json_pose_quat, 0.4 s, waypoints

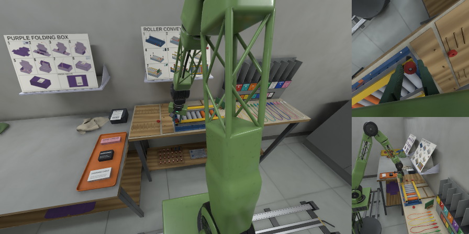R 593 91 78, 9 5 -99, 34 94 8, 34. Base. Camera 23 182 627, 74 -11 -66, -15 -99 0
{"arm": {"position": [0.593, 0.091, 0.078], "rotation": [0.041, 0.176, 0.983, 0.033], "gripper": 0.034}, "base": [0.000, 0.000, 0.000]}

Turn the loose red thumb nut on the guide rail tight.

{"arm": {"rotation": [0.050, -0.149, 0.987, 0.018]}}
